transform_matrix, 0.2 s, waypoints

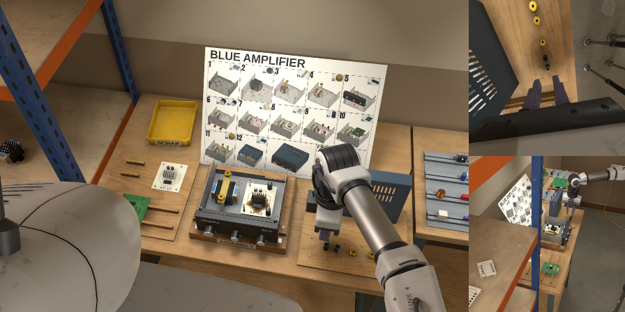R 607 -230 86, 0 0 -100, -100 0 0, 24. Base. Camera 75 -190 961, 61 17 -77, 21 -98 -4
matrix: 0.000 -1.000 0.005 0.607 -1.000 0.000 -0.004 -0.230 0.004 -0.005 -1.000 0.086; gripper: 0.024
base: 0.000 0.000 0.000

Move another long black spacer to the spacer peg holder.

matrix: 0.001 -1.000 0.003 0.624 -1.000 -0.001 -0.002 -0.198 0.002 -0.003 -1.000 0.106
